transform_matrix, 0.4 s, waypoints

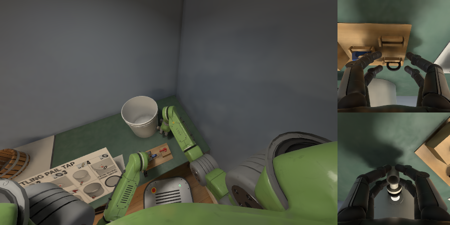R 471 -45 63, 9 10 -99, -82 57 -1, 6, tips 19 -11 145, 18 10 145, -18 15 145, -18 -16 145. L 310 130 36, 30 8 -95, -25 97 1, 53, tips 18 34 146, 18 -34 146, -18 -34 146, -18 35 146. Base. Camera 103 -10 816, 57 -9 -81, -15 -99 0
right matrix: -0.564 -0.821 0.085 0.471 -0.815 0.571 0.104 -0.045 -0.134 -0.011 -0.991 0.063; gripper: 0.006; thumb: 0.019 -0.011 0.145; index: 0.018 0.010 0.145; middle: -0.018 0.015 0.145; ring: -0.018 -0.016 0.145
left matrix: -0.920 -0.253 0.299 0.310 -0.239 0.968 0.083 0.130 -0.310 0.005 -0.951 0.036; gripper: 0.053; thumb: 0.018 0.034 0.146; index: 0.018 -0.034 0.146; middle: -0.018 -0.034 0.146; ring: -0.018 0.035 0.146
base: 0.000 0.000 0.000

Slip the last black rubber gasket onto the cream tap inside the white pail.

right matrix: -0.557 -0.818 0.146 0.481 -0.819 0.570 0.068 -0.032 -0.138 -0.081 -0.987 0.064; gripper: 0.000; thumb: 0.018 -0.008 0.144; index: 0.019 0.005 0.143; middle: -0.017 -0.005 0.136; ring: -0.017 0.004 0.136
left matrix: -0.920 -0.252 0.300 0.310 -0.238 0.968 0.082 0.130 -0.311 0.004 -0.950 0.031; index: 0.018 -0.035 0.146
